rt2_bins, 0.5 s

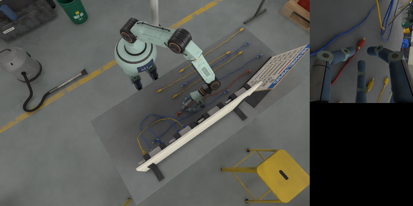R 548 35 894, 0 -82 -57, -86 -29 42, 28, tips 0 -23 146, 19 11 146, -19 11 147. Base. Camera 844 -285 2083, -35 13 -93, 54 84 -8

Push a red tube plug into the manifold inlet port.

0 129 109 123 128 128 142 202 128 128 128 128 128 128 128 128 128 128 128 128
